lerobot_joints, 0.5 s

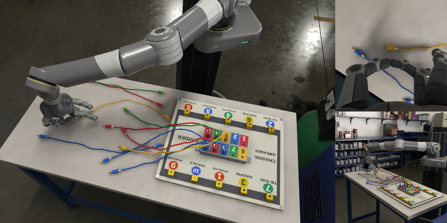R joints 42 83 -71 59 43 87 134, 285 -694 46, -9 -7 -99, -25 97 -5, 0, tips 0 -13 158, 30 110 168, 0 7 160, -30 110 167. Torso joints 811. Base. Camera 910 -408 919, -55 12 -83, 22 97 0
{"j1.pos": 41.9, "j2.pos": 82.6, "j3.pos": -70.8, "j4.pos": 58.6, "j5.pos": 43.5, "j6.pos": 86.8, "j7.pos": 133.9, "grip.pos": 0, "thumb_x.pos": 0.0, "thumb_y.pos": -12.9, "thumb_z.pos": 157.7, "index_x.pos": 30.3, "index_y.pos": 110.0, "index_z.pos": 167.7, "middle_x.pos": 0.0, "middle_y.pos": 7.1, "middle_z.pos": 160.0, "ring_x.pos": -30.3, "ring_y.pos": 110.0, "ring_z.pos": 167.5, "t1.pos": 810.5, "forward.pos": 0.0, "left.pos": 0.0, "turn_left.pos": 0.0}

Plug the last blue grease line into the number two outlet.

{"j1.pos": 36.1, "j2.pos": 79.5, "j3.pos": -67.6, "j4.pos": 65.5, "j5.pos": 43.4, "j6.pos": 84.0, "j7.pos": 120.4, "grip.pos": 16, "thumb_x.pos": 0.0, "thumb_y.pos": -24.5, "thumb_z.pos": 157.7, "index_x.pos": 30.3, "index_y.pos": 124.8, "index_z.pos": 156.9, "middle_x.pos": 0.0, "middle_y.pos": 22.9, "middle_z.pos": 159.9, "ring_x.pos": -30.3, "ring_y.pos": 123.8, "ring_z.pos": 157.7, "t1.pos": 810.7, "forward.pos": 0.0, "left.pos": 0.0, "turn_left.pos": 0.0}
